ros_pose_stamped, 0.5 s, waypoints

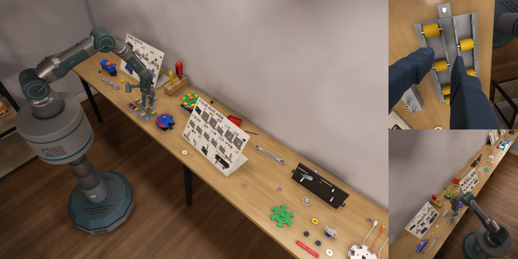R 255 -502 902, -3 16 -99, -17 97 17, 30. Base. Camera -1134 -637 2235, 64 -10 -77, -16 -99 -1
pose: {position: {x: 0.2554, y: -0.5022, z: 0.9021}, orientation: {x: 0.087, y: -0.993, z: -0.083, w: 0.007}}
gripper: {position: 0.0304}
base: {forward: 0.0000, left: 0.0000, turn_left: 0.000}

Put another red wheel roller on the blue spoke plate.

pose: {position: {x: 0.3082, y: -0.4057, z: 0.8944}, orientation: {x: 0.289, y: -0.953, z: -0.082, w: 0.023}}
base: {forward: 0.0001, left: 0.0001, turn_left: 0.000}
